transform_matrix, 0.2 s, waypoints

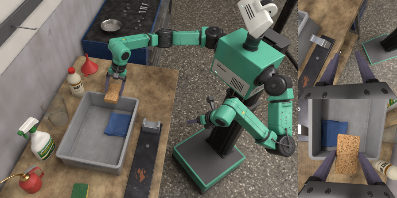R 619 -293 191, 30 3 -95, 69 -70 19, 64. L 378 55 162, 1 -56 -83, -95 25 -18, 46. Camera 933 464 1116, -37 -52 -77, -83 56 2
right matrix: 0.661 0.689 0.298 0.619 0.714 -0.699 0.032 -0.293 0.230 0.192 -0.954 0.191; gripper: 0.064
left matrix: -0.309 -0.951 0.006 0.378 -0.788 0.253 -0.561 0.055 0.532 -0.178 -0.828 0.162; gripper: 0.046

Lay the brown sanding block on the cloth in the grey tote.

right matrix: 0.653 0.695 0.301 0.642 0.719 -0.694 0.041 -0.249 0.237 0.190 -0.953 0.177; gripper: 0.054
left matrix: -0.309 -0.951 0.006 0.378 -0.788 0.253 -0.562 0.055 0.533 -0.178 -0.827 0.162
